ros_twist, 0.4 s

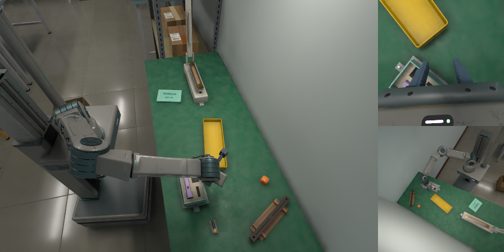R 644 -240 80, 20 29 -94, 81 -59 -1, 50. Base. Camera 520 -583 888, 4 61 -79, 100 -6 0

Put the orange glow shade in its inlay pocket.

twist: {linear: {x: 0.094, y: 0.008, z: 0.003}, angular: {x: 0.14, y: -0.15, z: -0.68}}
gripper: {position: 0.050}
cmd_vel: {linear: {x: 0.000, y: 0.000}, angular: {z: 0.000}}
